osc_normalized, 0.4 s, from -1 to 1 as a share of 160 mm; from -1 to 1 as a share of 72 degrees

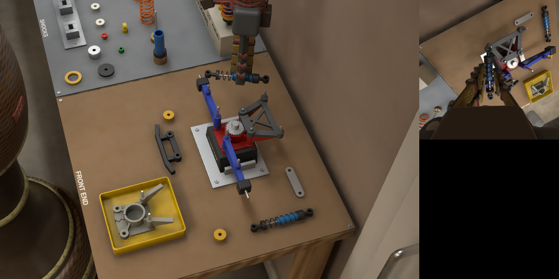R 688 88 159, 0 -18 -98, 5 -98 18, 19. Camera 738 -822 1191, -7 57 -82, 99 15 2

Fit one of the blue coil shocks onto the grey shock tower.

[0.014, -0.055, -0.031, -0.002, -0.005, -0.009, 0.84]
